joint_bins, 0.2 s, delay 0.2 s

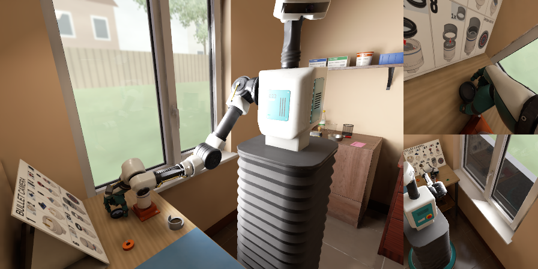R joints 32 10 61 -24 -73 63, 567 -408 16, 0 0 -100, 45 -89 0, 47, tips 15 5 125, 15 89 126, 7 44 74, -10 41 65, -21 39 60. Torso joints 389. Base. Camera 742 326 520, -64 -72 -28, -74 68 -5

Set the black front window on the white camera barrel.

128 128 128 128 128 128 101 128 130 128 128 126 128 128 128 128 128 128 128 128 128 128 128 128 128 128
